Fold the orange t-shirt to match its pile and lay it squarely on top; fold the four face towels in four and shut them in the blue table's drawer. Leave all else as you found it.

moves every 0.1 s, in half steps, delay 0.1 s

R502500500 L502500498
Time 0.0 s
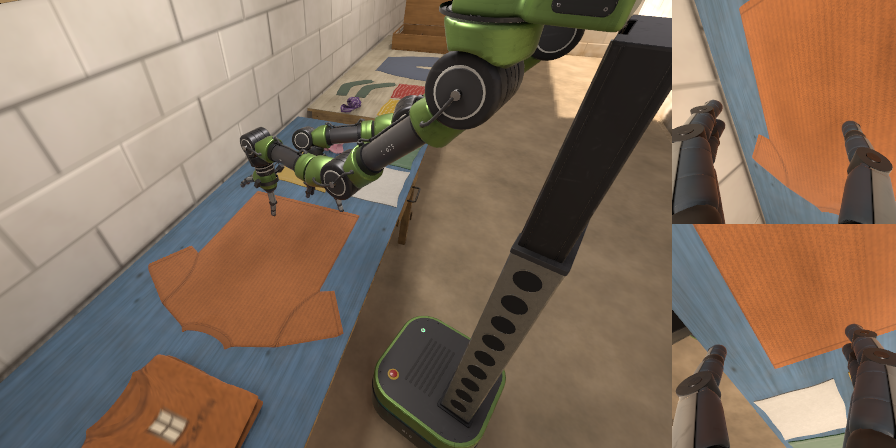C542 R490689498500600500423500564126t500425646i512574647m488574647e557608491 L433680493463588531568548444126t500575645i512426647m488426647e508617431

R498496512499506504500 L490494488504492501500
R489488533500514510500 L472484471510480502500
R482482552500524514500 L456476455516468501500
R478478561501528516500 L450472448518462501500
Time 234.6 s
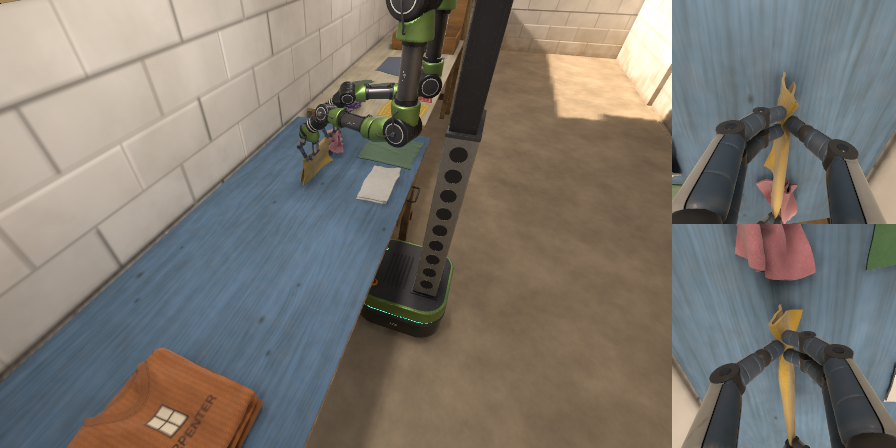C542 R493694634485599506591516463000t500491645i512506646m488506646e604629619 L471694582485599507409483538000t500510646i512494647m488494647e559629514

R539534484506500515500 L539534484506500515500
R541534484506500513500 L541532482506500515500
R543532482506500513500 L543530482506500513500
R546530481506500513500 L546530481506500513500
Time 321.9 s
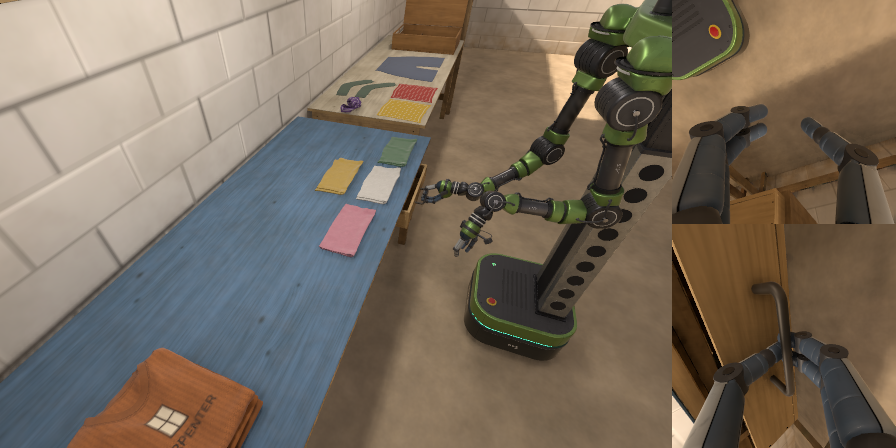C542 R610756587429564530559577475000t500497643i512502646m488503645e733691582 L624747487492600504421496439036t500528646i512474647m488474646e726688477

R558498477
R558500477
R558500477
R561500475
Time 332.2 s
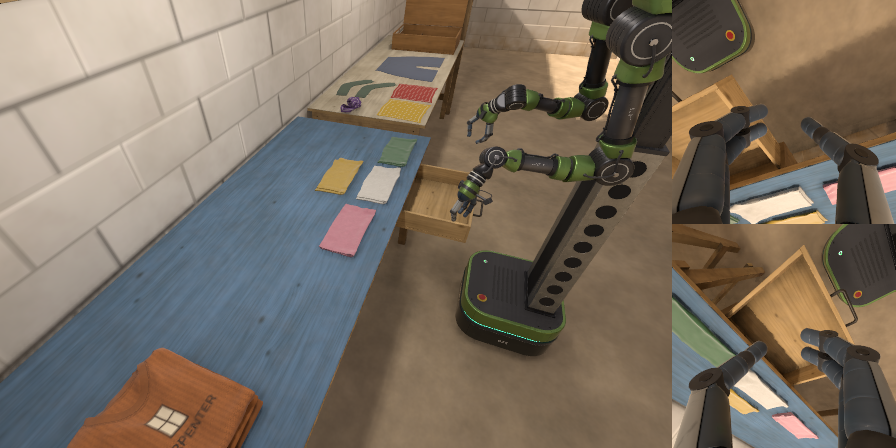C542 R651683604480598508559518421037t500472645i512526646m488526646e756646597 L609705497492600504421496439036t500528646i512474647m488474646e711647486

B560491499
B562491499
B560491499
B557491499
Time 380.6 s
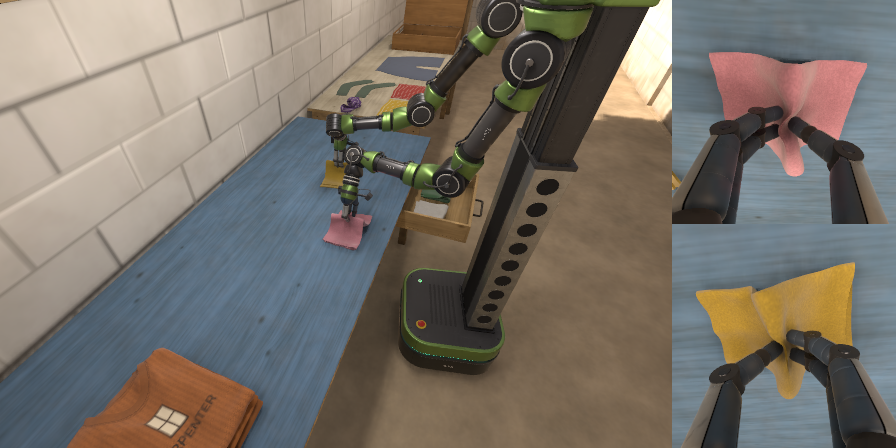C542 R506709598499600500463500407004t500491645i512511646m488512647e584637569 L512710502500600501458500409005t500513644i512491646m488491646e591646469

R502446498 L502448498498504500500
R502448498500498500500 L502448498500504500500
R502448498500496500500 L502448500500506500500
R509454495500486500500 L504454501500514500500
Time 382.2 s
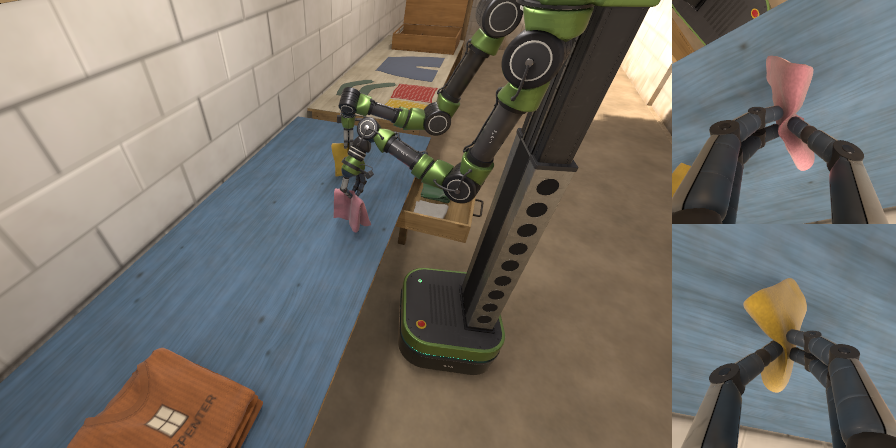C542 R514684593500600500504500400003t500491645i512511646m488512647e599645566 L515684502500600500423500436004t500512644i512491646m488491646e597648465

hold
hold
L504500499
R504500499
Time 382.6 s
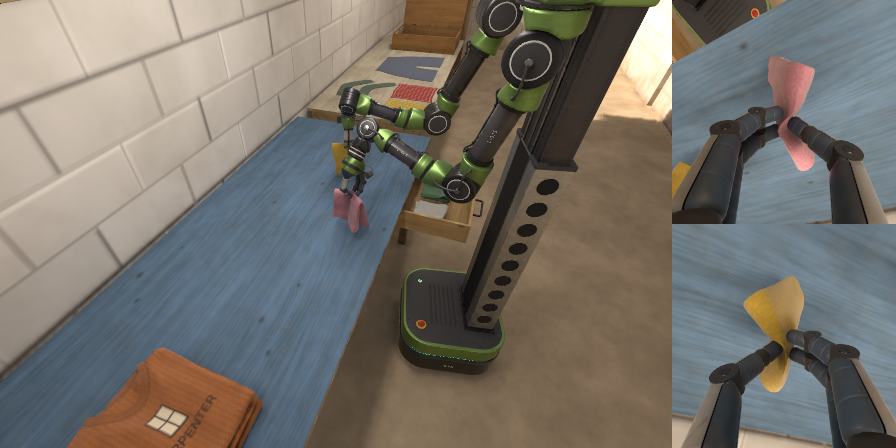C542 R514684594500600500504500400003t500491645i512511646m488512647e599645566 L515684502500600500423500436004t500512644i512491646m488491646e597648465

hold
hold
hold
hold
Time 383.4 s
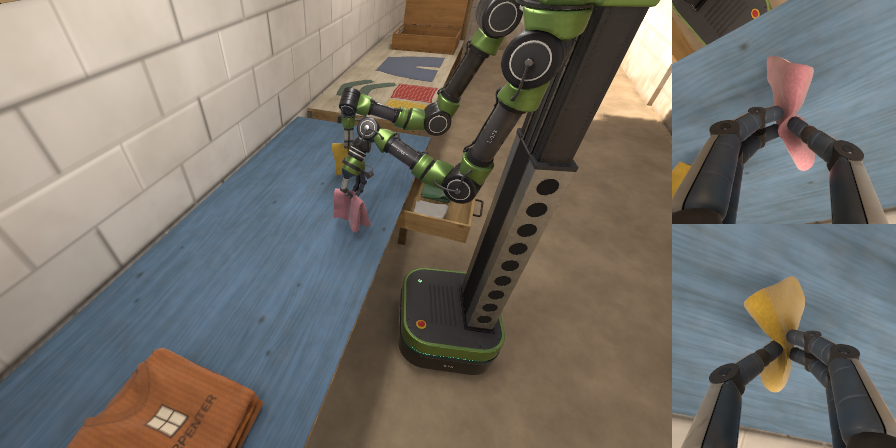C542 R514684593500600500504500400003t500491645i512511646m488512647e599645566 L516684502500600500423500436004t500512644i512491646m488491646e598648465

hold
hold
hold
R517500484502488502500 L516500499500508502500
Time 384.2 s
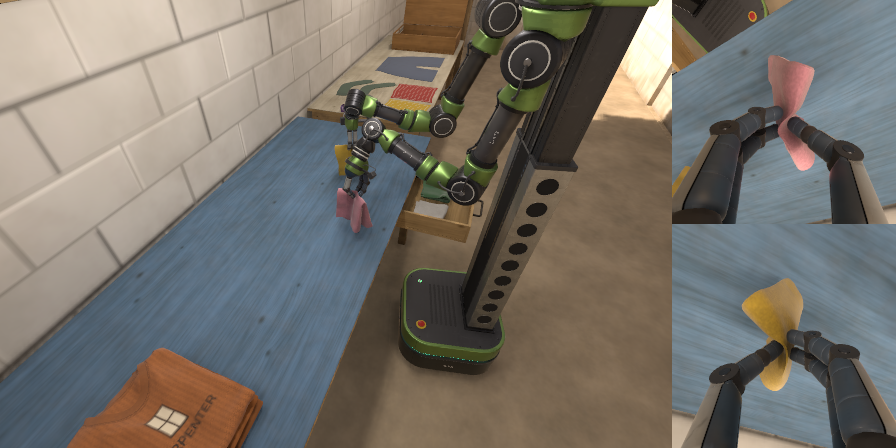C542 R519684589499600502517502402003t500491645i512511646m488512647e609648564 L520684502498600500418498443004t500512644i512491646m488491646e604650461

R548502455503466505500 L537502494497522506500
R546502455503466505500 L537502494497522506500
R548502455505464505500 L539500494499522506500
R548502455506464503500 L539502494499522506500
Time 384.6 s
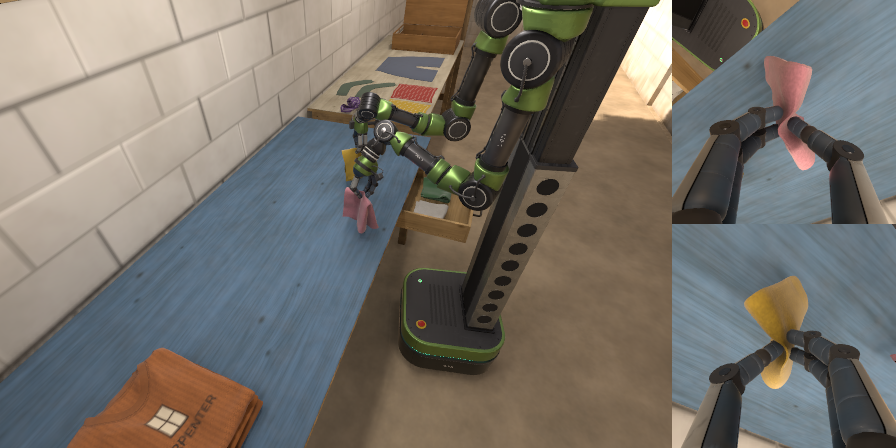C542 R527684581496600504537505407003t500491645i512511646m488512647e622650562 L526684501495600499411495454004t500512644i512491646m488491646e611650456

R550502455504466503500 L539502494499522506500
R548502455504466503500 L539502494499522504500
R548502455503466505500 L537502494499522504500
R548502455503466505500 L539500494499522504500
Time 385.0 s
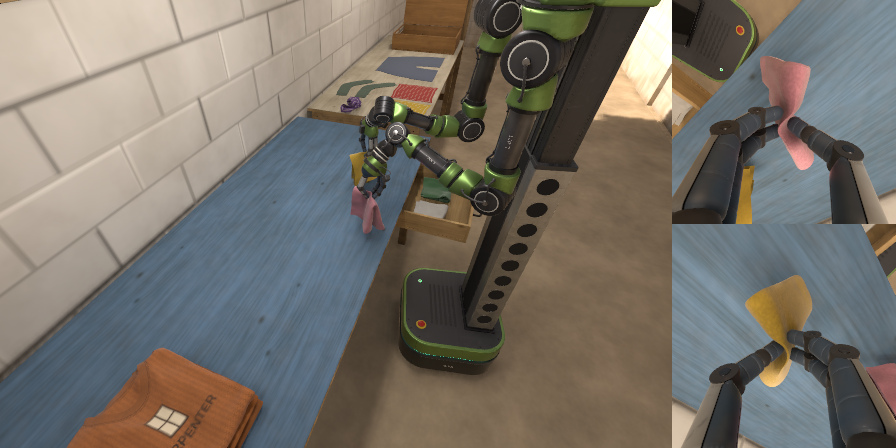C542 R535684573493600506555509417003t500491645i512511646m488511647e634650563 L533684500492600499406492466004t500512644i512491646m488491646e618650450

R548502455503466505500 L539502494499522506500
R548502455504466503500 L539502494499522506500
R546502455504464503500 L537502494499522506500
R545502456504464503500 L537502494499522506500
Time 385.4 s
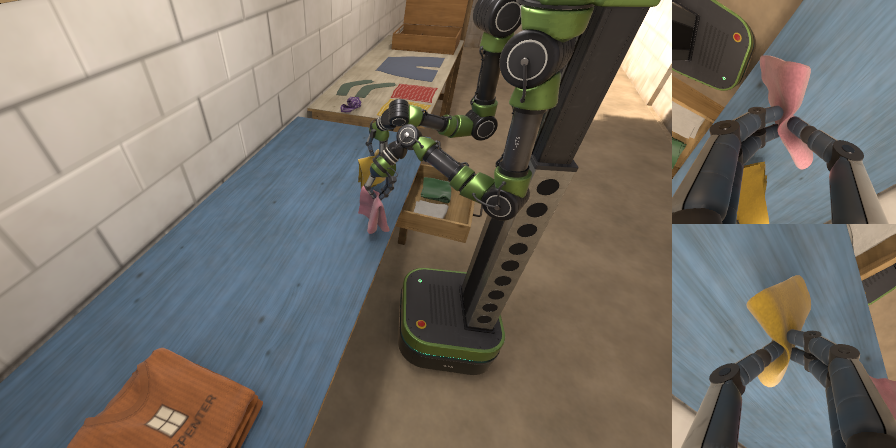C542 R543684565489599506571512431003t500492645i512511646m488511647e645649565 L539684499488599500403489479004t500512644i512491646m488491646e624649443

R545502456503466505500 L537502494499522506500
R547502457503466505500 L537502494499522506500
R548502455503466505500 L537502494499522506500
R548502455503466505500 L537500494499522506500
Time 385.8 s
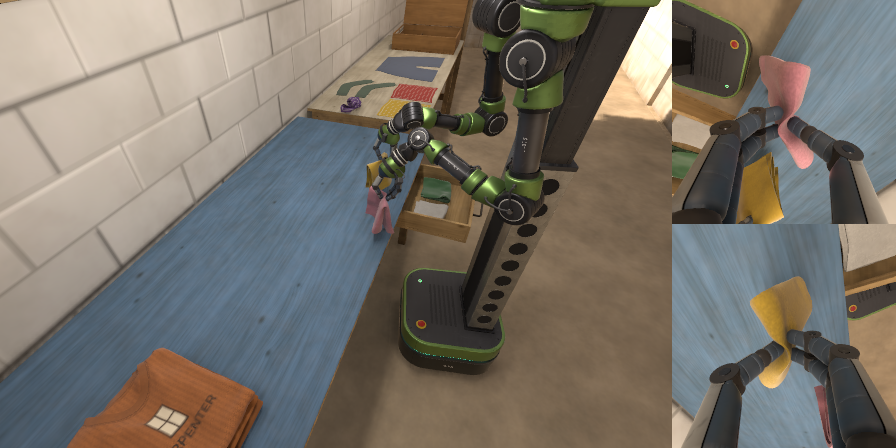C542 R551684557485599506583516447002t500492644i512511646m488511647e656647571 L545684498485599501401485492004t500512644i512491646m488491646e630647436

R545502456504466503500 L537502494499522504500
R545502456504466503500 L537502494497522504500
R545502456504464503500 L539502494497522504500
R548502455503464505500 L537502494499522506500
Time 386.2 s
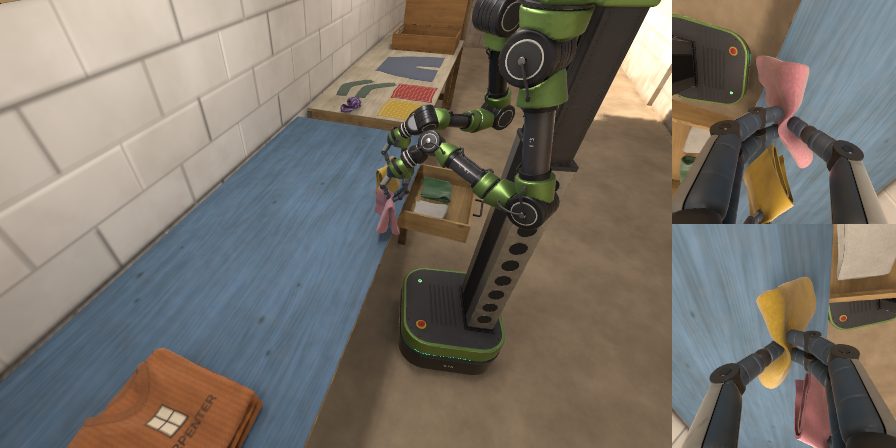C542 R559684550482598506592519465002t500492644i512511646m488511647e662644578 L552684497482598502402482505004t500512644i512491646m488491646e634644428

R545502458504466503500 L535502495499522506500
R531502470502478502500 L525502496499516504500
R514502486500488500500
hold
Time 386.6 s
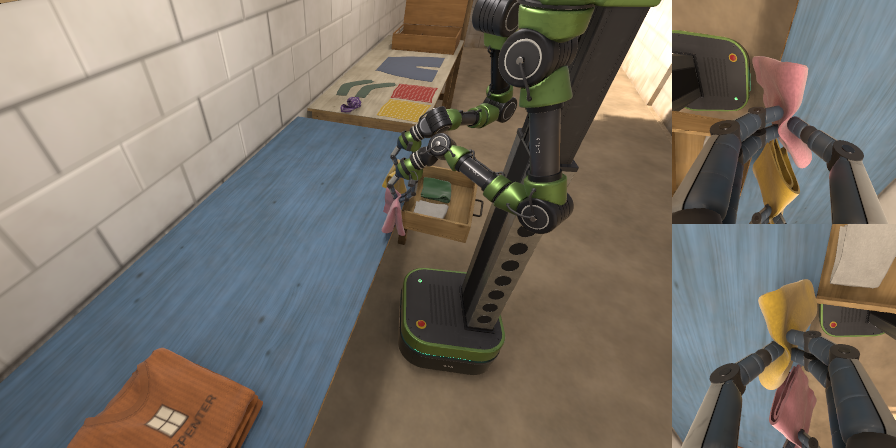C542 R565684543479598505596521482002t500492644i512511646m488511647e665641585 L557684496480598504404479517004t500512644i512491646m488491646e636642422

R500502500
hold
hold
hold
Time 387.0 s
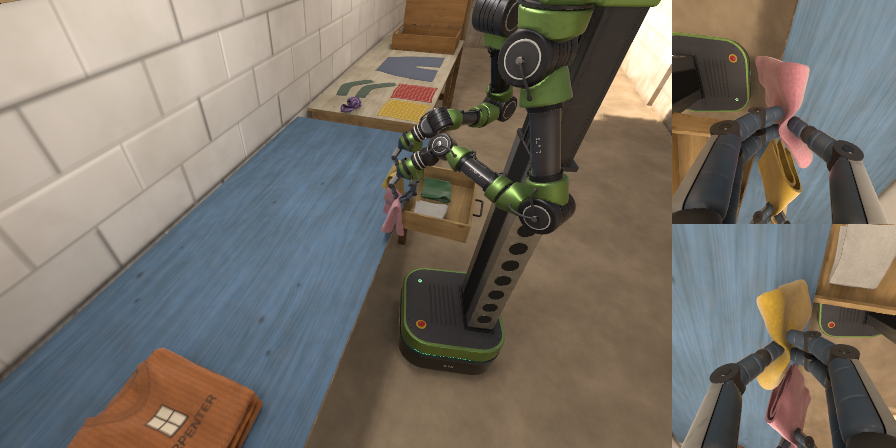C542 R565684543480598504596521483002t500492644i512511646m488511647e665641585 L557684496480598504404479517004t500512644i512491646m488491646e637642422

R500502500
R498502500 L498504500
hold
hold
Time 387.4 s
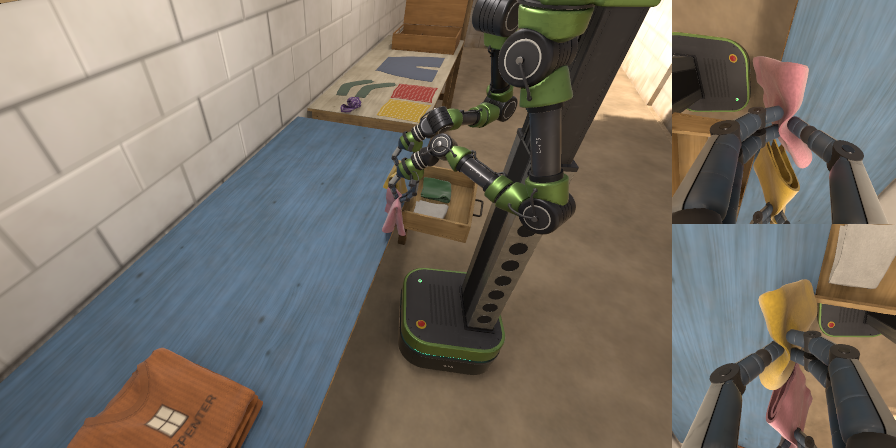C542 R565684543480598504596521483002t500492644i512511646m488511647e665641585 L557684496480598504404479517004t500512644i512491646m488491646e637642422

hold
hold
B499499500
B497494497
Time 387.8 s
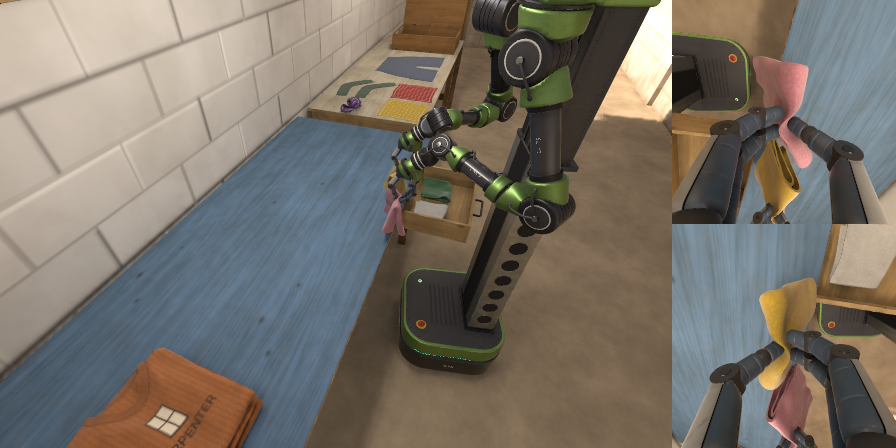C542 R565684543480598504596521483002t500492644i512511646m488511647e665641585 L557684496480598504404479517004t500512644i512491646m488491646e637642422

B492484491
B486472485
B480462479
B475454475
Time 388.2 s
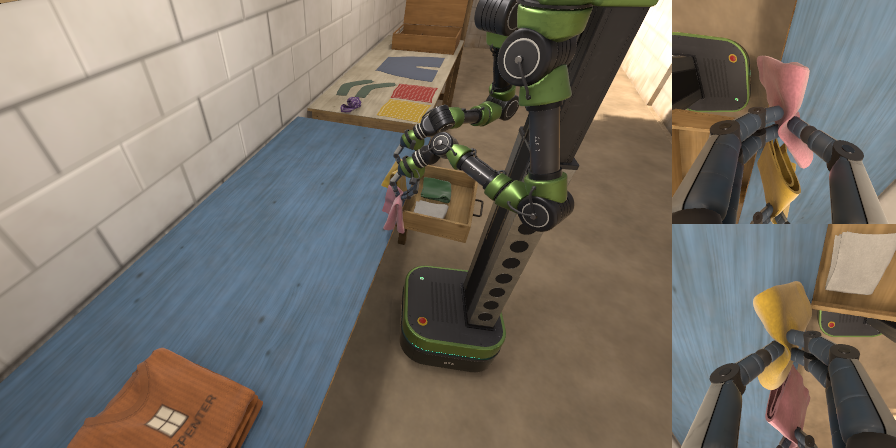C542 R571684552480598505596520480002t500492644i512511646m488511647e675641593 L561684505480598505404480520004t500512644i512491646m488491646e640642432

L505500505 B471447471
B469443469
B468442468
B468443468
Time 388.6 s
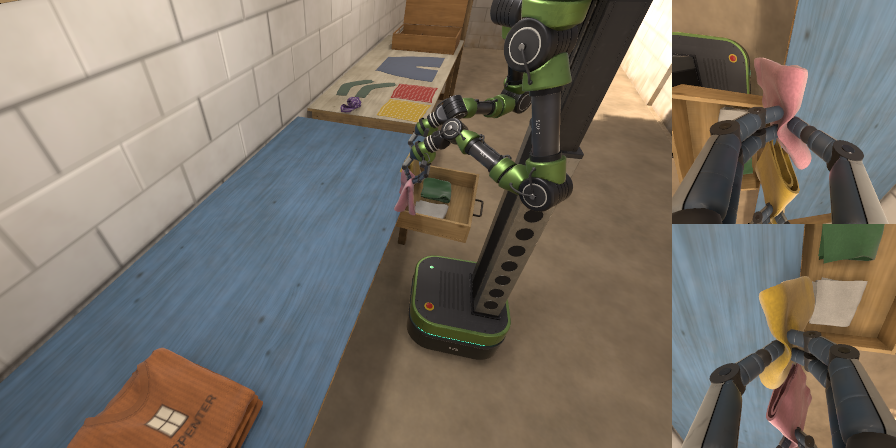C542 R592684578480598506594521472002t500492644i512511646m488511647e699641610 L578684532480598506406480528004t500512644i512491646m488491646e651642452

B470446470
B474452473
B479460478
B484469483
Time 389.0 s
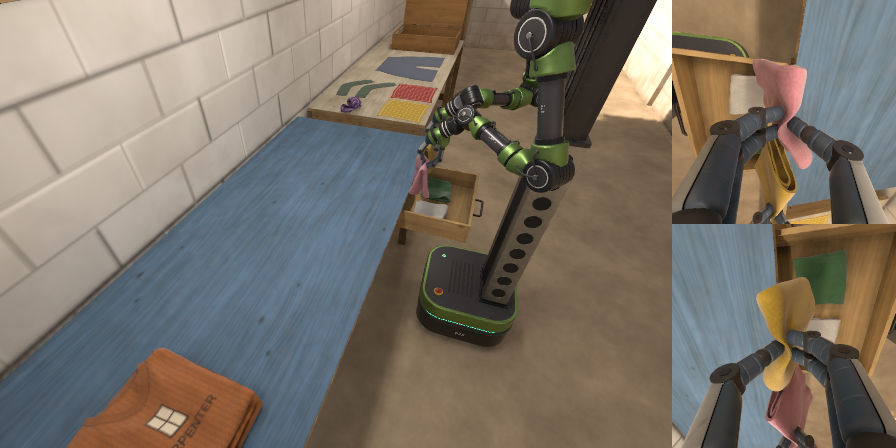C542 R615684601481598508591521465002t500492644i512510646m488511647e722641623 L597684557481598507409479536004t500512644i512491646m488491646e661642470

B489480489
B495491495
hold
hold
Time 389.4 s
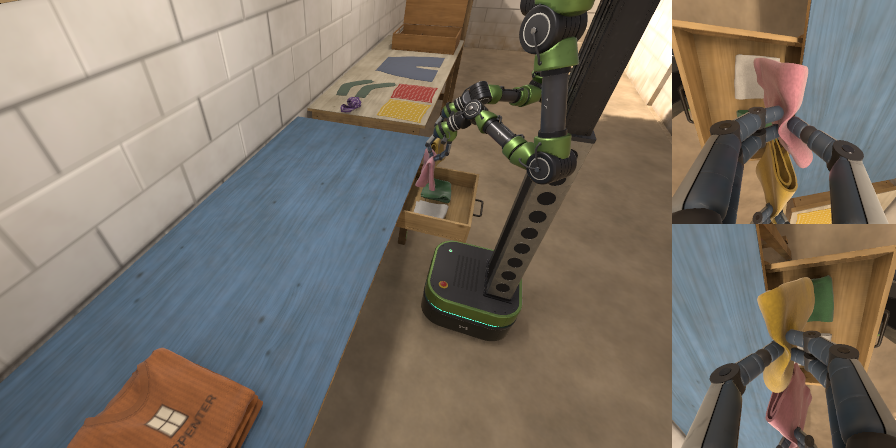C542 R622684609481598508590521462002t500492644i512510646m488511647e728641626 L604684564481598508410479538004t500512644i512491646m488491646e664642474

hold
hold
hold
hold
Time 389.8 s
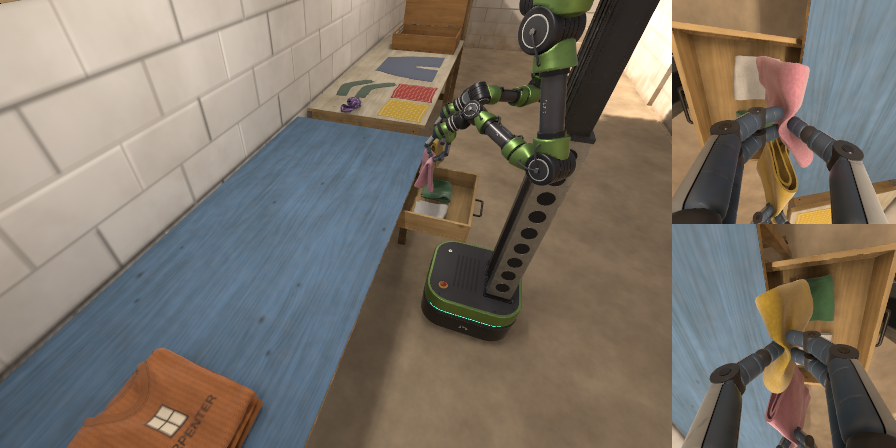C542 R621684608481598508590521462002t500492644i512510646m488511647e728641626 L603684564481598508410479538004t500512644i512491646m488491646e664642474

hold
hold
hold
hold
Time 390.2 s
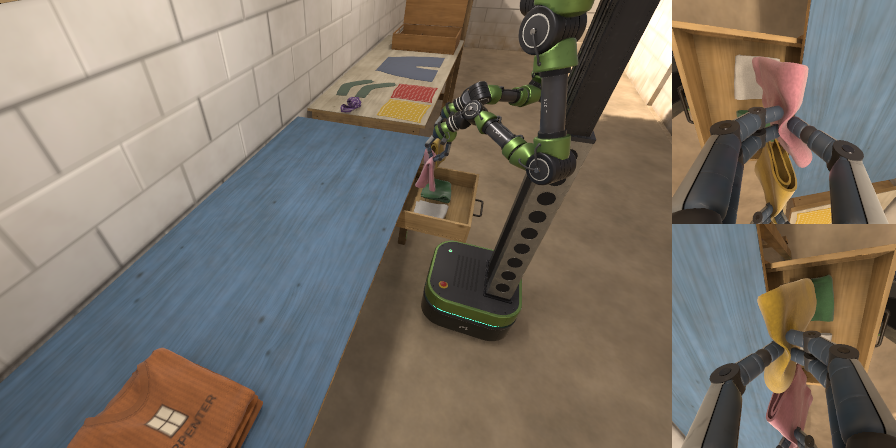C542 R621684608481598508590521462002t500492644i512510646m488511647e728641626 L603684564481598508410479538004t500512644i512491646m488491646e664642474

hold
hold
hold
hold
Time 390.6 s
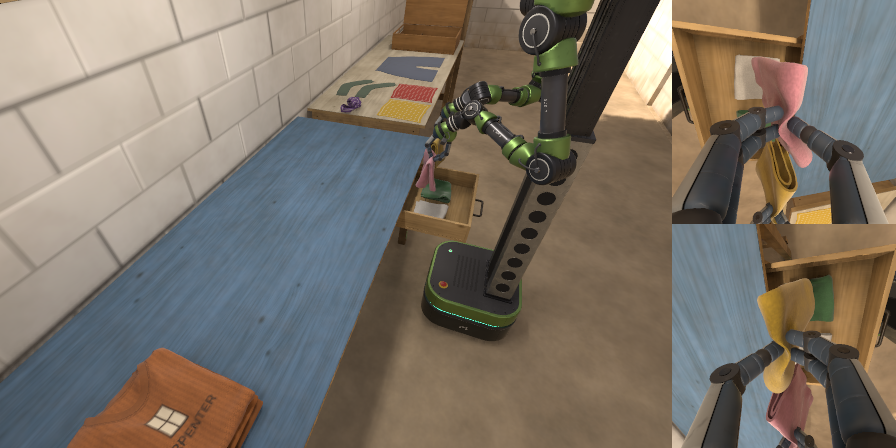C542 R621684608481598508590521462002t500492644i512510646m488511647e728641626 L603684564481598508410479538004t500512644i512491646m488491646e664642474

hold
hold
hold
hold
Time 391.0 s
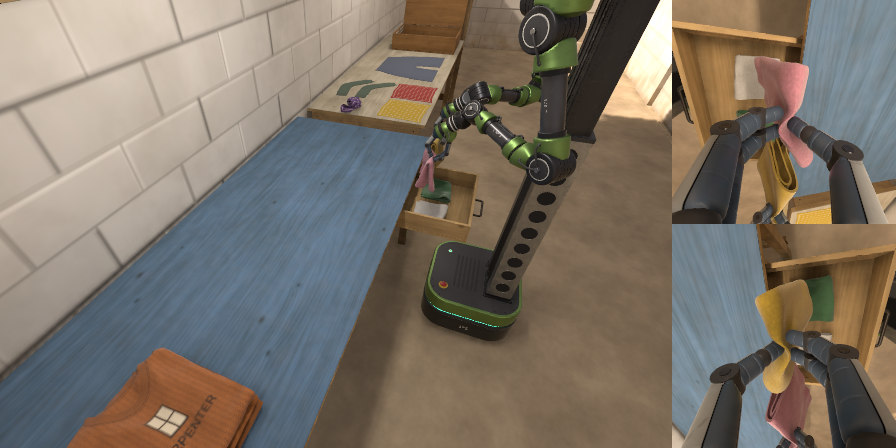C542 R621684608481598508590521462002t500492644i512510646m488511647e728641626 L603684564481598508410479538004t500512644i512491646m488491646e664642474

hold
hold
hold
hold
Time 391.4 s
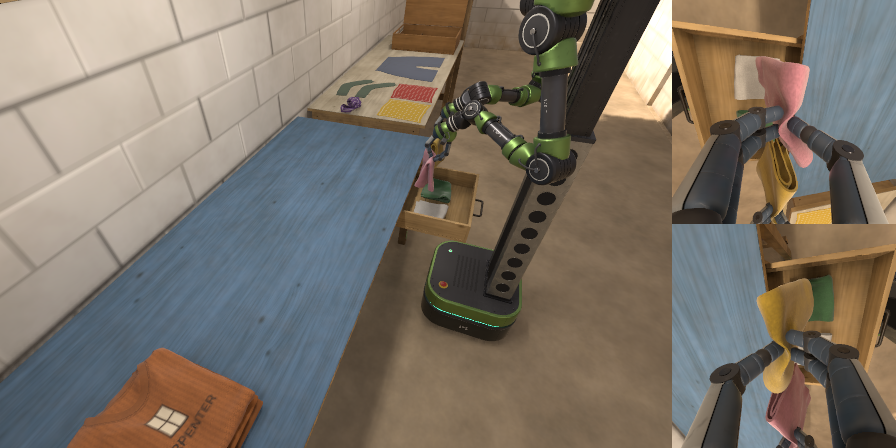C542 R621684608481598508590521462002t500492644i512510646m488511647e728641626 L603684564481598508410479538004t500512644i512491646m488491646e664642474

hold
hold
hold
hold
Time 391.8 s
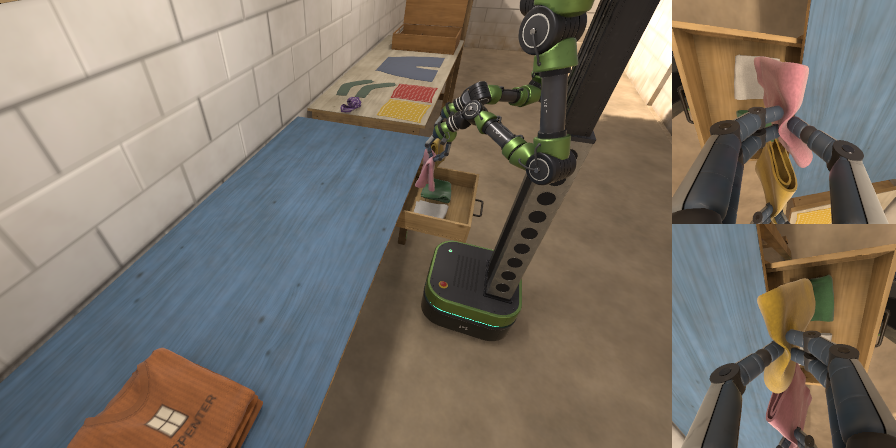C542 R621684608481598508590521462002t500492644i512510646m488511647e728641626 L603684564481598508410479538004t500512644i512491646m488491646e664642474

hold
hold
hold
hold
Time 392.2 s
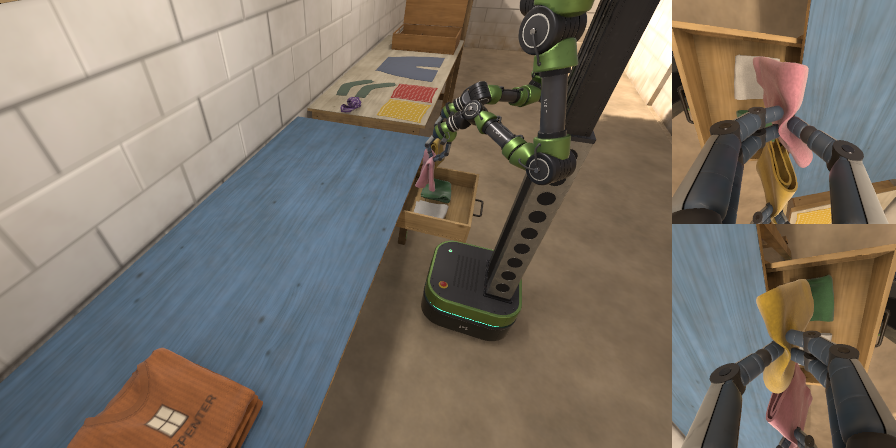C542 R621684608481598508590521462002t500492644i512510646m488511647e728641626 L603684564481598508410479538004t500512644i512491646m488491646e664642474

hold
hold
hold
hold
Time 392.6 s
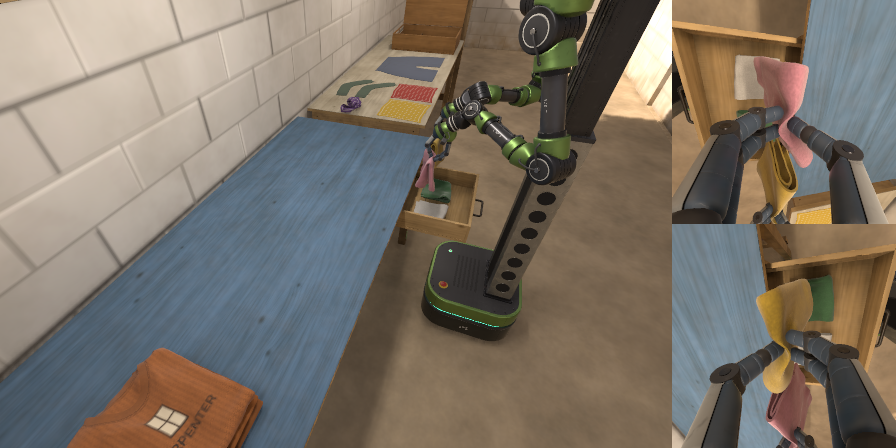C542 R621684608481598508590521462002t500492644i512510646m488511647e728641626 L603684564481598508410479538004t500512644i512491646m488491646e664642474

hold
hold
hold
hold
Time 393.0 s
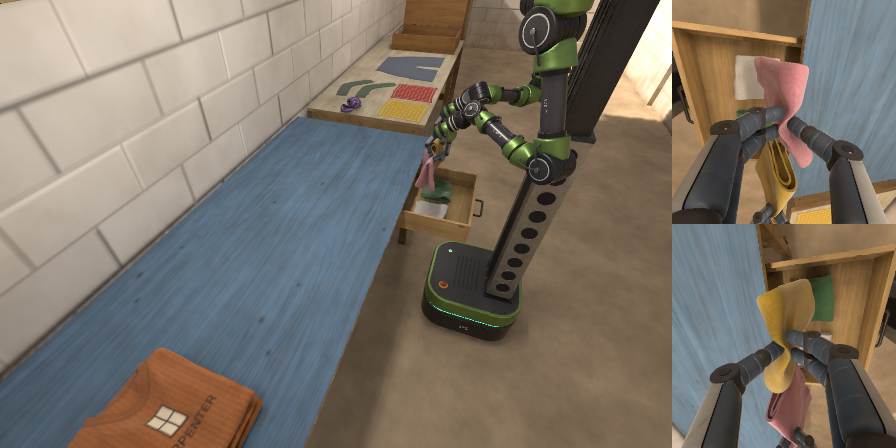C542 R621684608481598508590521462002t500492644i512510646m488511647e728641626 L603684564481598508410479538004t500512644i512491646m488491646e664642474

hold
R509512497500500502500 L510510500500500502500
R517520495 L519520497
R523528494501500504500 L525528494501500504500
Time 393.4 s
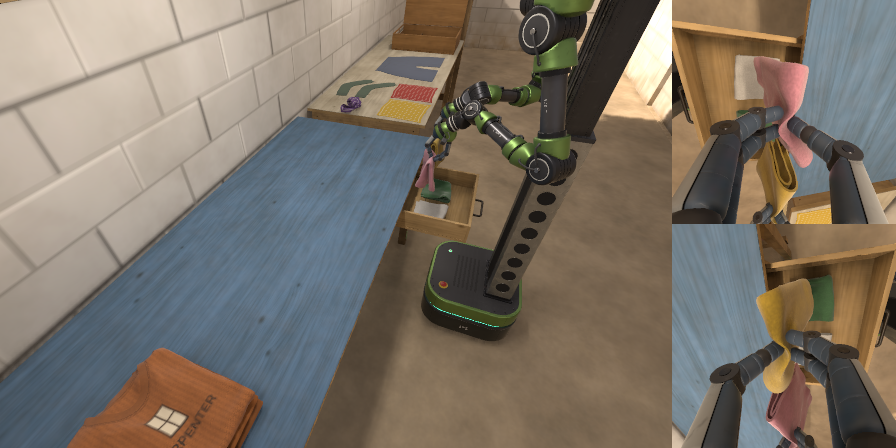C542 R622685608481598508590521462002t500492644i512510646m488511647e729641627 L604685564481598508410479538004t500512644i512491646m488491646e663641473

R521530493501500504500 L521530493503500505500
R517534493503500507500 L517532495503500507500
R513534494503500507500 L513536496
R509538497503500507500 L509538497503500507500
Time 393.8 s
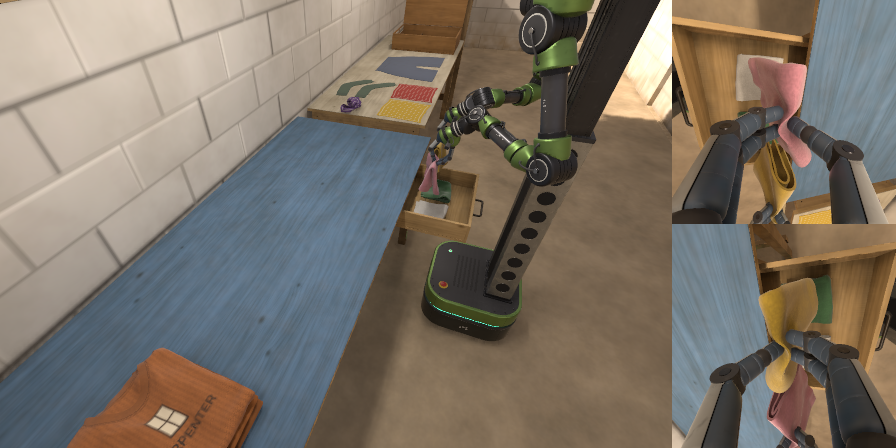C542 R625690607478597510590524463002t500492644i512510646m488511647e731639632 L607690563478597509410476537004t500512644i512491646m488492646e661640469

R502538498503500507500 L504540499503500507500
R500542500503500509500 L500542500503500509500
R498544500503500509500 L498544502505500509500
R495548503502500510500 L496546501504500511500
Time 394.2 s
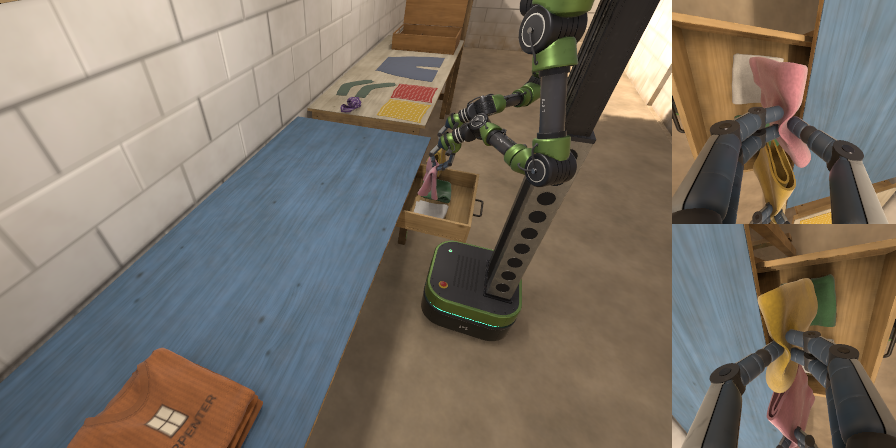C542 R626696606474596511588529463002t500492644i512510646m488511647e731638635 L608697563474596511411472537004t500512644i512491646m488492646e659639467

R493548503504500511500 L494548501504502511500
R491546503504500511500 L491546503504502511500
R487544504504500511500 L487544504504500511500
R478542509504500513500 L480542509506500511500
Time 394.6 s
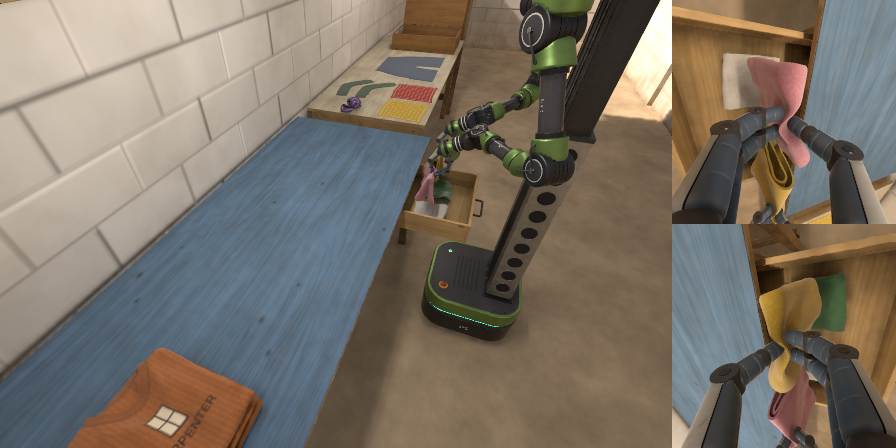C542 R625704607468594514587535464002t500492644i512510646m488511647e730639635 L606704563468594513414465536004t500512644i512491646m488492646e657640467

R472540514506500513500 L472540514506500513500
R463538516506500513500 L463538516506500513500
R459536518504500511500 L459536518504500513500
R459534516503500509500 L461534516503500509500
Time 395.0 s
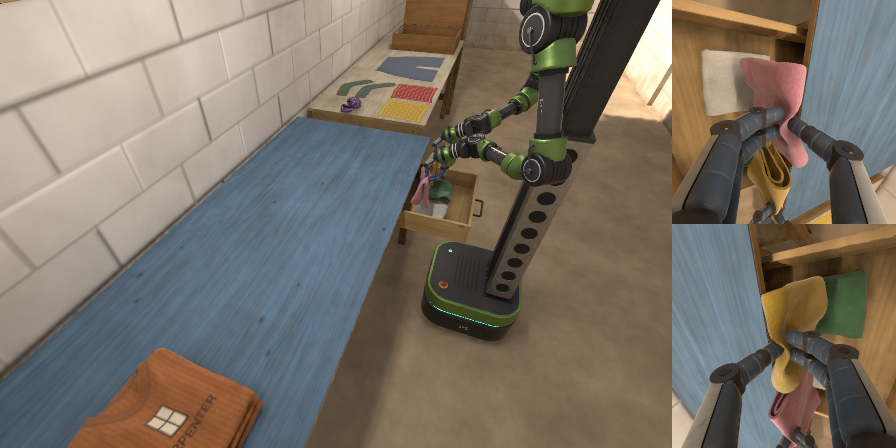C542 R619711609461591516584542465002t500492644i512510646m488511647e727641631 L601711566461591516416458535004t500512644i512491646m488492646e659642472

R465532515503500507500 L465532515503500507500
R472526512 L472528510
R480522509 L478522509
R487514506 L487516504
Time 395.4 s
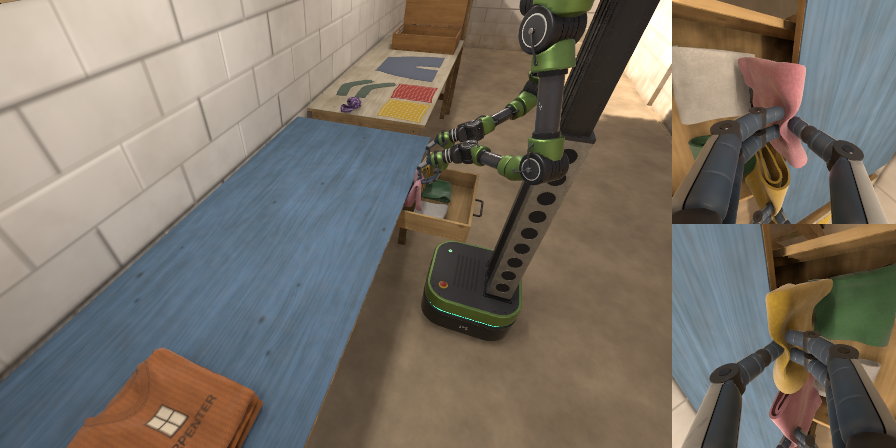C542 R613716612458589518582545466002t500492644i512510646m488511647e724643626 L595716568458589518418455534004t500512644i512491646m488492646e660643477

hold
L498504500
R500502500
hold
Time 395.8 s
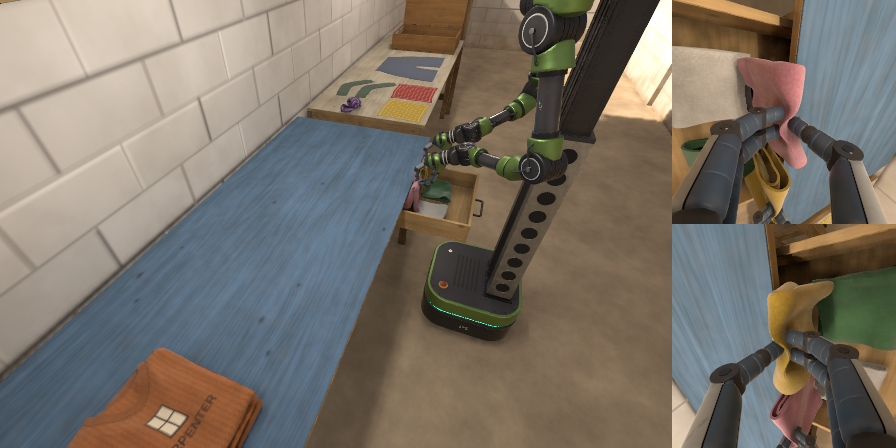C542 R612717612458589518582545466002t500492644i512510646m488511647e724643625 L594717568458589518418454534004t500512644i512491646m488492646e661644478

hold
hold
hold
hold
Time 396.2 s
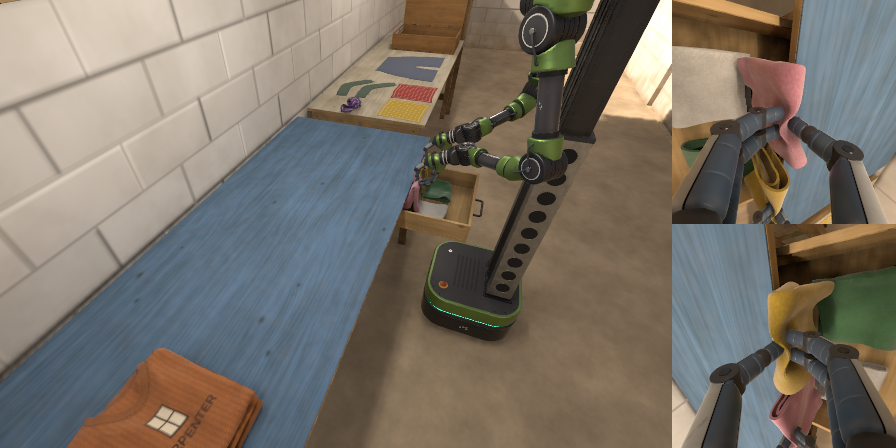C542 R612717612458589518582545466002t500492644i512510646m488511647e724643625 L594717568458589518418454534004t500512644i512491646m488492646e661644478

hold
hold
hold
hold
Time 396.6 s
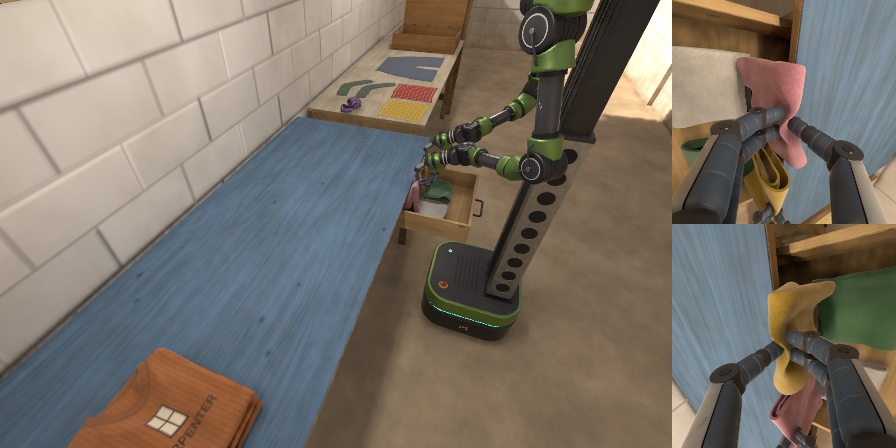C542 R612717612458589518582545466002t500492644i512510646m488511647e724643625 L594717568458589518418454534004t500512644i512491646m488492646e661644478

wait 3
R511504496 L511502496
R522504489 L522504491
R530508487 L530506489
R530508487 L530510489
R528512488 L528514488
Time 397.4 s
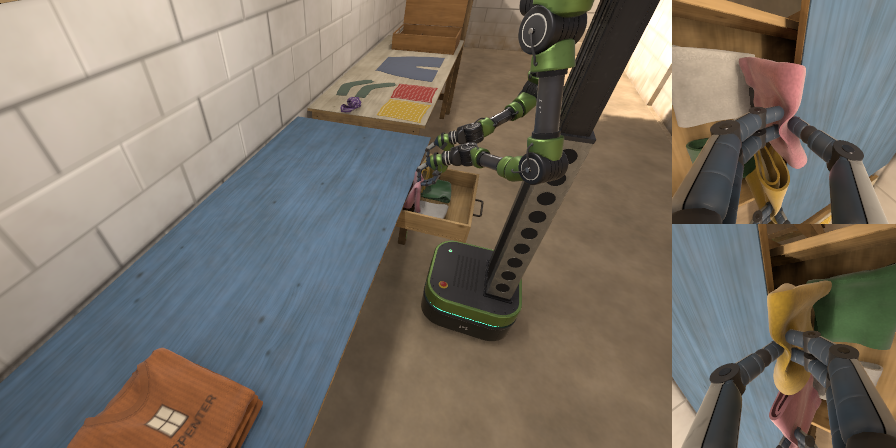C542 R615718611458589518582546466002t500492644i512510646m488511647e725642629 L597718567458589518418454534004t500512644i512491646m488492646e659643475

R526516490 L526518488
R524522490 L524522490
R524528492 L524526490
R524528490 L524528490
